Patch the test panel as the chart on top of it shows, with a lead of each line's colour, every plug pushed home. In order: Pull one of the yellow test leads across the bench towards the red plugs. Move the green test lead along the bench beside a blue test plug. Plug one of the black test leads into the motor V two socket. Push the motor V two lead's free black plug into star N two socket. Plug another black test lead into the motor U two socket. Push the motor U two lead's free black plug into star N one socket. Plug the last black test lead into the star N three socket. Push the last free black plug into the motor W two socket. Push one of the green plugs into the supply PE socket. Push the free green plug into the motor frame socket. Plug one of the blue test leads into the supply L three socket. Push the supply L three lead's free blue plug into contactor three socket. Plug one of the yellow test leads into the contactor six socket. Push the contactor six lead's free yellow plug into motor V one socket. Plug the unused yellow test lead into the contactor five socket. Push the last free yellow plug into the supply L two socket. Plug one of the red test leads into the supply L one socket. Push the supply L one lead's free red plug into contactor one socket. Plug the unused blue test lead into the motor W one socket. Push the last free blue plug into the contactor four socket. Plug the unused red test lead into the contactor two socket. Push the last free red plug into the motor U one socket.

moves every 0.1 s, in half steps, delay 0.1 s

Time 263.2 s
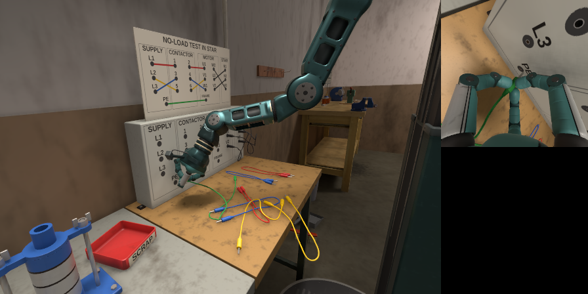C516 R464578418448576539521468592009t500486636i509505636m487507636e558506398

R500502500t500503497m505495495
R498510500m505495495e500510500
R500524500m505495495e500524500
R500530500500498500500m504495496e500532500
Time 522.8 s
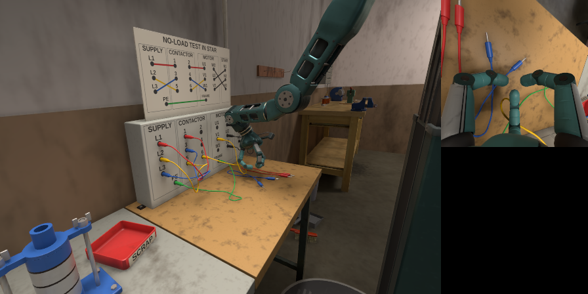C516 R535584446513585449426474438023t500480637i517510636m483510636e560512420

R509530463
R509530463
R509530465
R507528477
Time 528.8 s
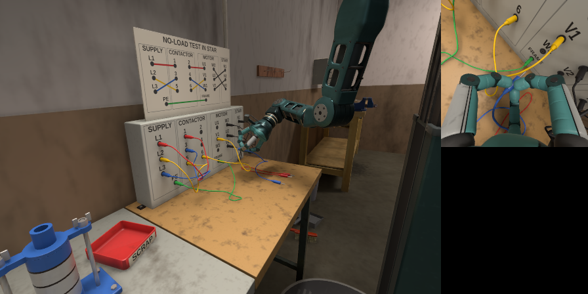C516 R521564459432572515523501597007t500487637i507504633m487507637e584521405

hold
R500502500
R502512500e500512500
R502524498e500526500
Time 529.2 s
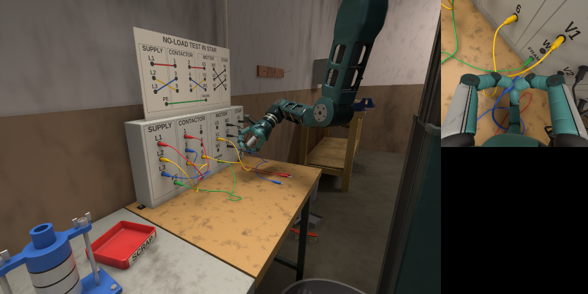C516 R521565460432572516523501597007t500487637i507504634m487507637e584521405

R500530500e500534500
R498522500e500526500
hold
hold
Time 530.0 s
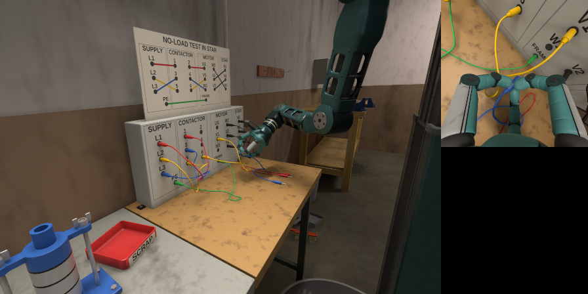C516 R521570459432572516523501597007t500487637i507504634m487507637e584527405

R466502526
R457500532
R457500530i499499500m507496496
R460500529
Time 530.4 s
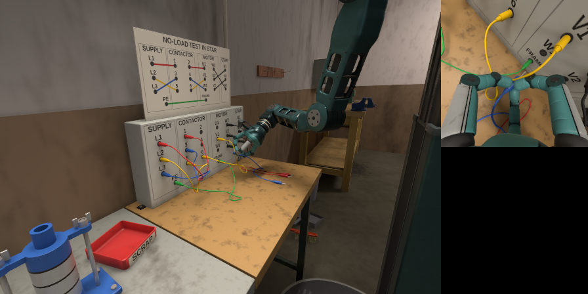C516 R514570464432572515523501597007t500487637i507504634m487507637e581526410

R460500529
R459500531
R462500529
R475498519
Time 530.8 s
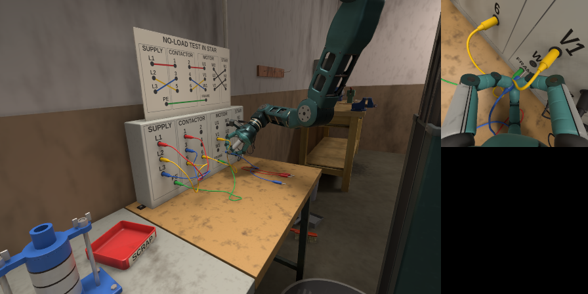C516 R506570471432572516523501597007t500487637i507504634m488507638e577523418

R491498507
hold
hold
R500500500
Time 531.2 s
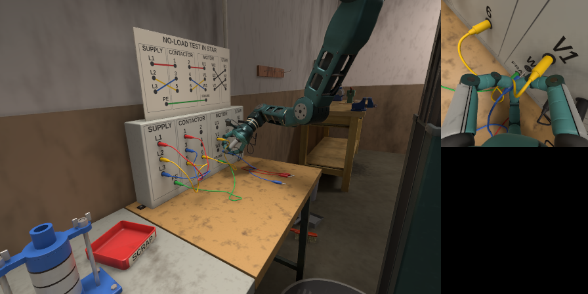C516 R504570472432572516523501597007t500487637i507504634m488507638e575521421

hold
hold
hold
hold
R498498502494498497500
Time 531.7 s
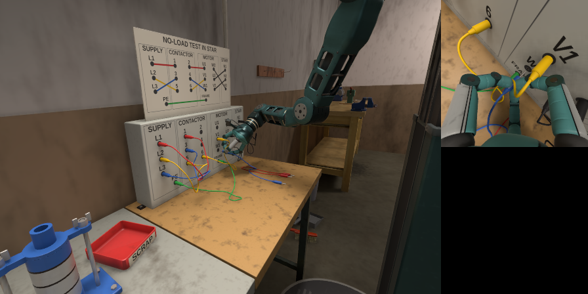C516 R504570472432572516523501597007t500487637i507504634m488507638e575521421

R495496505491498493500
R493496507493498493500
R494500503
R496500501
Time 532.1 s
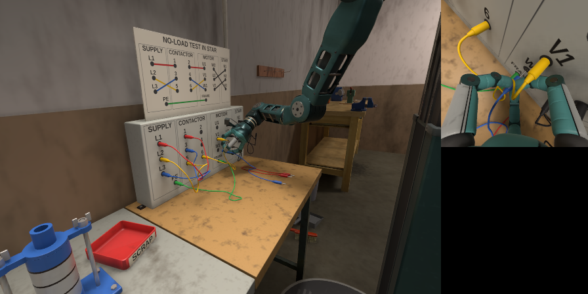C516 R503570473434574512522504597007t500487637i507504634m488507638e573520424

R495498503
R495498503
R495500503
hold
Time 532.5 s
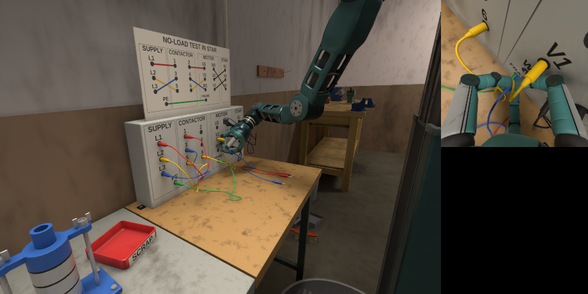C516 R502570473435575512522504597007t500487637i507504634m488507638e572519425

hold
hold
hold
hold
R498500500498502498500
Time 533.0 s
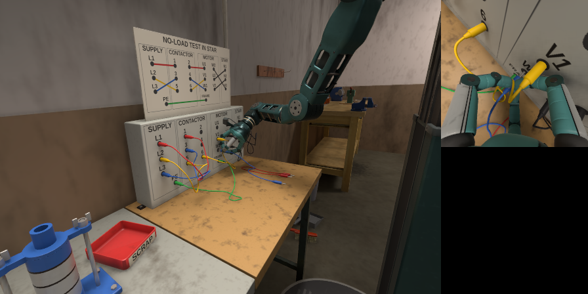C516 R502570474434575512522504597006t500487637i506504633m488507638e572519425

R496498501498504500500t500508494i496498497m511494492
R498498502507508509500t500512492i491495494m515491488
R500500500515510520500t500513491i491495493m516491487
R502500500521512527500i493496495
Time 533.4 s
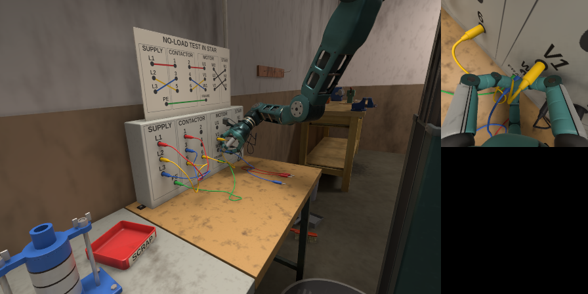C516 R501570474432572516526503597003t500487637i502501630m488507638e572520424

R502498500520514529500t500513491m517490486
R502498500520514529500t500514491i498499500
R500498500517512525500
R498500502507506509500
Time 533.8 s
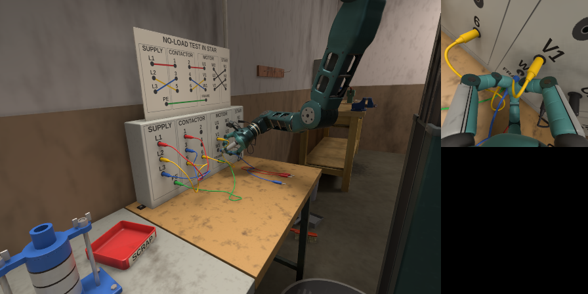C516 R501569474422554531534495594003t500488638i497498626m487507638e578524414

R497500504499498496500t500515489i498499501m519489484
R497498504495496493500t500516488i496498499m521488482
Rt500518486i495497498m523487480
Rt500519485i496497498m524486478
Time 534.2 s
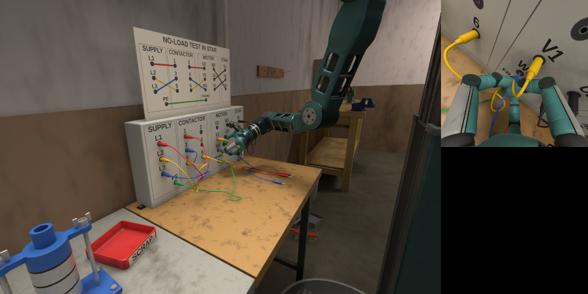C516 R501569474422555531534496594005t500488638i495497625m487507639e578524413

hold
Ri498499499m525486478
hold
Rt500522482i496498496m527484474
Rt500523481i494497495m529483471
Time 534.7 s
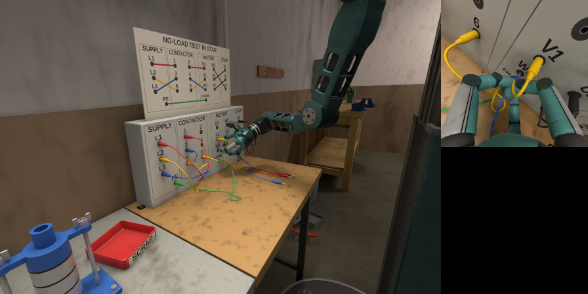C516 R501569474422555531534496594006t500488639i493496625m488507639e578524414

R497498504t500524480i494496494m529483470
hold
R497498506t500524479i494496493m530483469
hold
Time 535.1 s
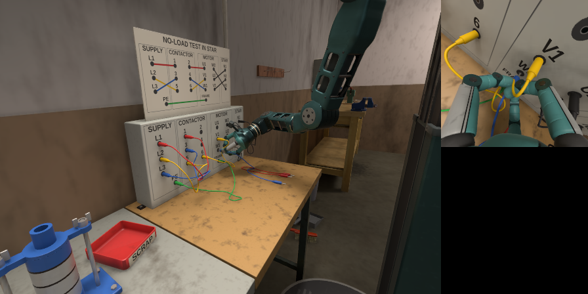C516 R501569474422555531534496594007t500488639i491495625m487507640e578524414

R495498507
R495500507
R493500509
hold
R495498507
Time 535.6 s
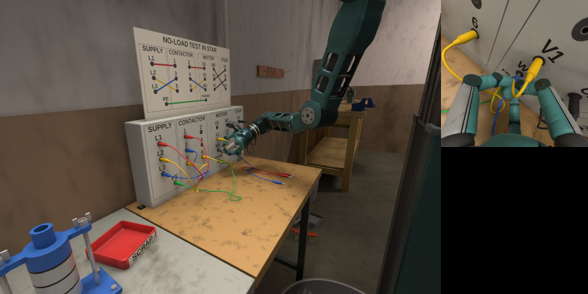C516 R500569475422555531534496594008t500488639i491495625m488507640e578524415

R495498505
R493498507
hold
hold
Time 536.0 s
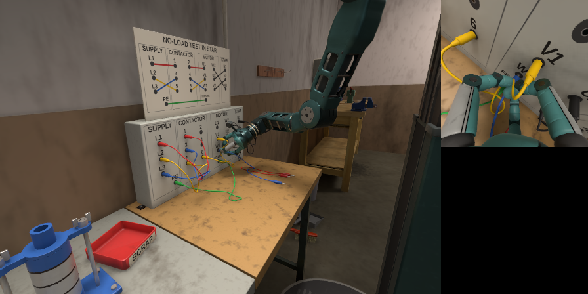C516 R500569475422555530534496594008t500488639i490495625m488507640e577524415

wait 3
R500500502500500500500
hold
hold
R500500502
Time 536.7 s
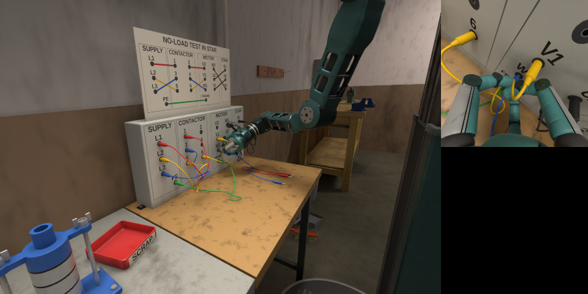C516 R500569475422555530534496594008t500488639i490495625m488507640e577524415

R500500500
hold
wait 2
R500500500
hold
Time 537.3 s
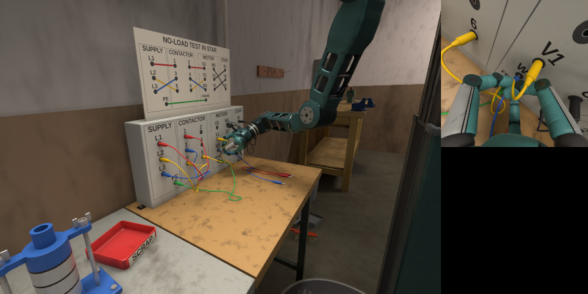C516 R500569475422555530534496594008t500489639i490495625m488507640e577524415

hold
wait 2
R499500504t500522481i497498496m528484472
R499498506t500511489i508504504m517490484
R499498508t500498496i520512510m502499494
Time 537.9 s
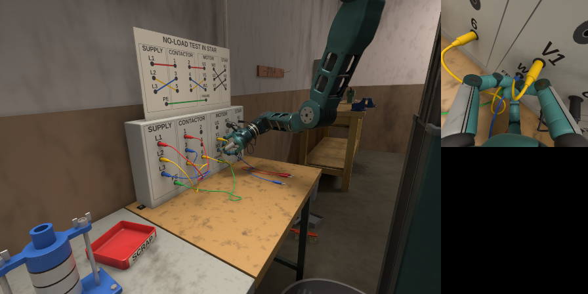C516 R500569475422555530534496594008t500489639i490495625m488507640e577524415

R497498508502502500500t500493498i524514512m497502497
Rt500493498i525515513m496502498
Rt500494499m496502499
Rt500498499i507504502m498501500
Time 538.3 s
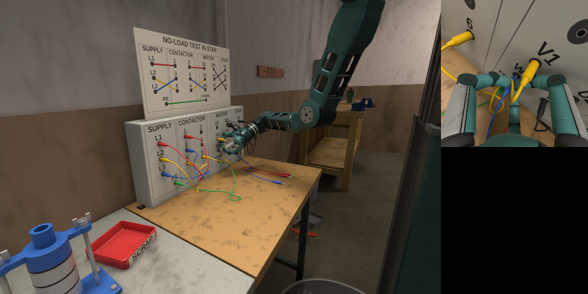C516 R500569476422555531535495594014t500483637i511506635m486508636e577524415

hold
Rt500501500i504502502
hold
R498502500500500500500
R500502498503502505500
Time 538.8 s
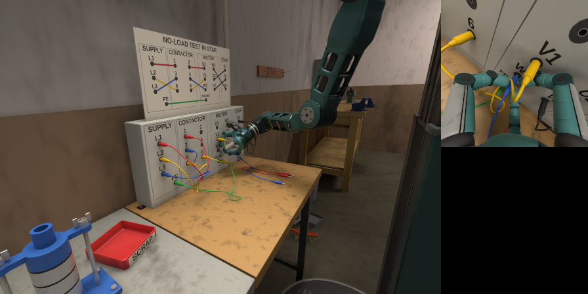C516 R500569476422554532535495594020t500481636i515509636m484509636e577524415

R505504493511504512500i504502503
R514508486519508521500
R519512480521508525500t500505501i496498500m504498500
R519510482519508523500i494497498
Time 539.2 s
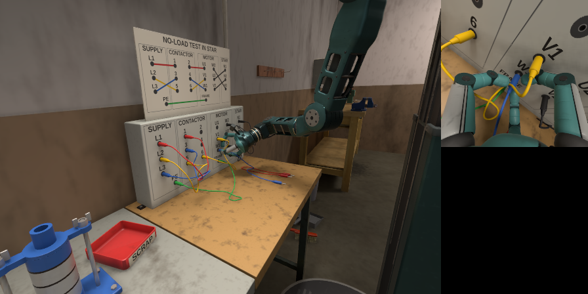C516 R501570474419543539539490592022t500481636i518511638m484509636e580525410

R512506489514506516500i494496498m504498500
Rt500504500i494497499m504497500
Rt500504500i495497500m504498500
R500500500t500505500i496497500m504497500
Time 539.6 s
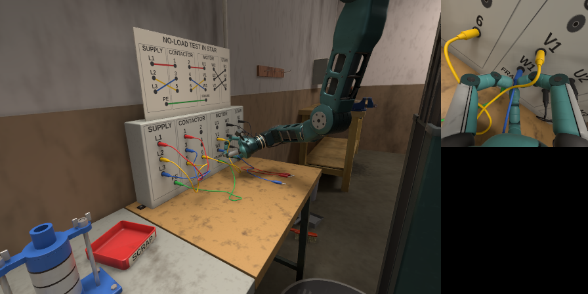C516 R503570472417532545543487589009t500487637i511507637m489506637e583527405

R498498502t500505500i495497500m504497500
R495498503t500505500i495497500m504497500
R489500507t500506499m505497499
R484500512t500501499i495497499m501500499
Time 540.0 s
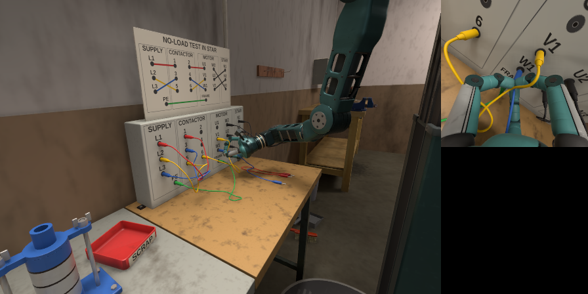C516 R503570472417532545543487589001t500491638i507504637m491505637e582527405

R480500515i495497499
R475500519
R475500519500500500500
R473500521t500501500m501500500
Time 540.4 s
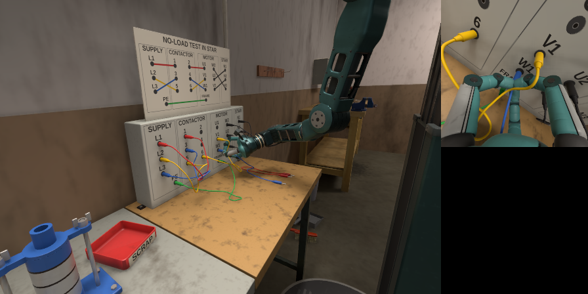C516 R502570473416532545543488589001t500490637i505503635m491505637e582526407

R473500521
R475502521t500501500
Rt500501500i497498501m501500500
hold
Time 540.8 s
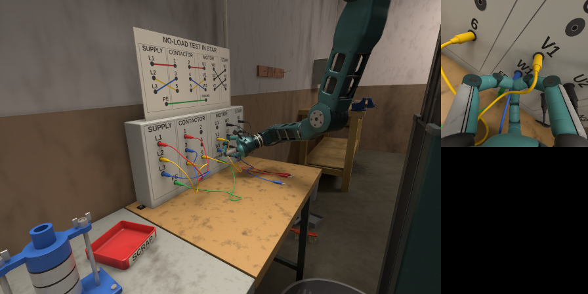C516 R501569474416532544543488590001t500489636i504502635m490506636e581526408

Rt500501500
Rt500501500m500500501
R487506508t500501500
R500508500t500501500
R507508493t500496500i512507502m496502501
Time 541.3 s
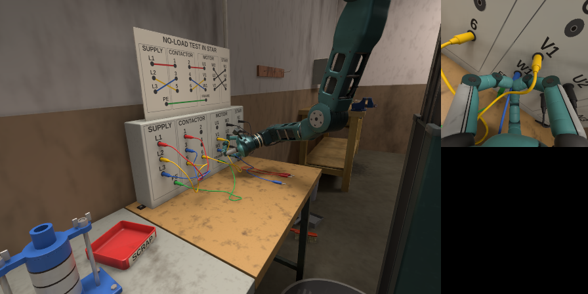C516 R501569474416531545543487589001t500489637i503502635m490506636e581526408

R509508491t500491500i519511501m493504500
R509504493i520511499
R509500495t500495500i509505500
R507498495i500500501
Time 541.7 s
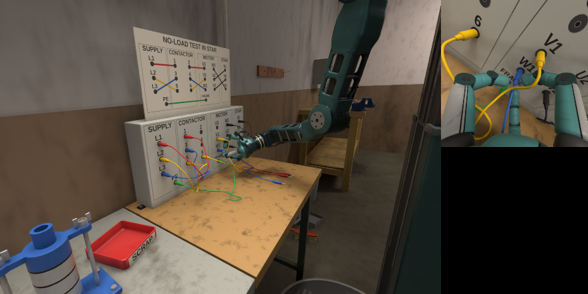C516 R503571473416532545543487589026t500480637i522512636m483510637e582527405

R507500495i496498501
R509496491
R516486488
R525474483497498495500
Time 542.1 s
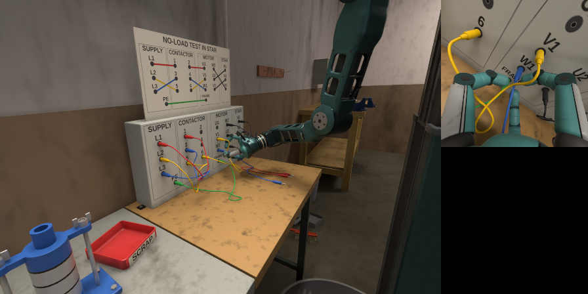C516 R505570471416532545543487589024t500480637i518511637m482510637e583527404

R531464478490494486500
R534458476485490480500
R533460478481488475500
R531460478481488475500
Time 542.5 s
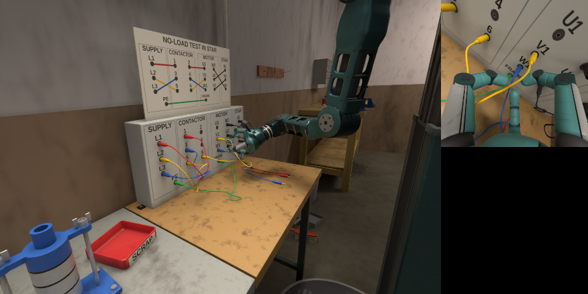C516 R511563467418544538537490592024t500480637i518510637m482510637e586528399

R531460478483488475500
R525468481487490480500
R514484490
hold
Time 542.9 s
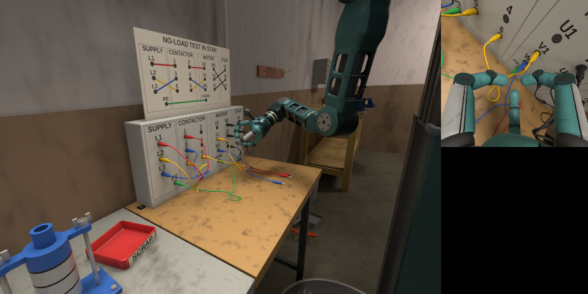C516 R517556462424560526529495595024t500480637i518510637m482510637e585528401

hold
hold
hold
hold
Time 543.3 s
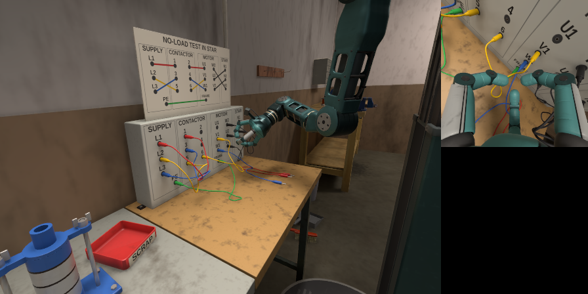C516 R517556462424560526529495596024t500480637i518510637m482510637e585528401

hold
hold
hold
R518490488508498503500
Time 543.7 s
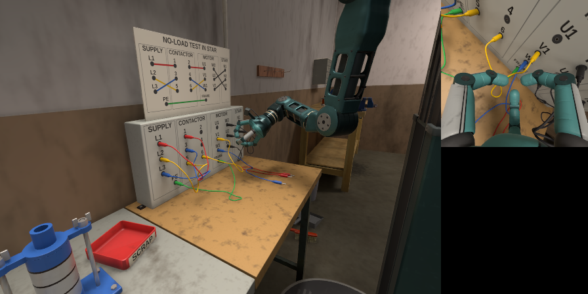C516 R517556462424560526529495596024t500480637i518510637m482510637e585528401

R535482479519496507500
R544488474540488503500
R539500477557478496500
R531506482562472488500
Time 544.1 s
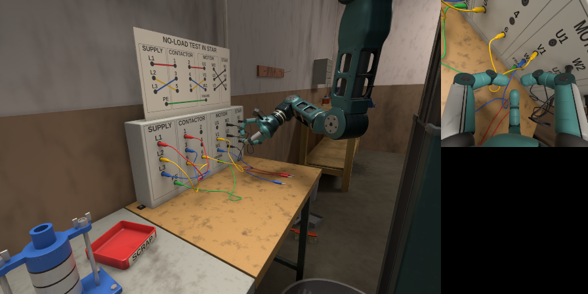C516 R524554458421552532524477594024t500480637i518510637m482510637e588528394

R524508489561468482500
R517510492560464476500
R515510494556460473500
R513508494552458473500
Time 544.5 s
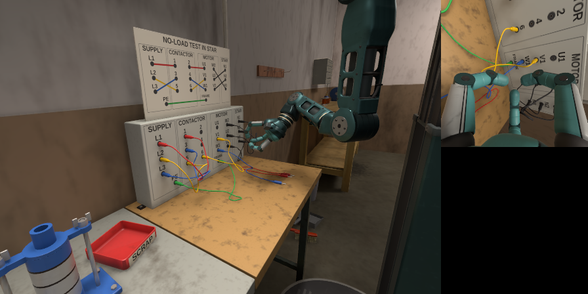C516 R528556456420548535496438578024t500480637i518510637m482510637e589528387

R513506494550456471500
R513506496548454470500
R511508495545454468500
R510508497541452467500
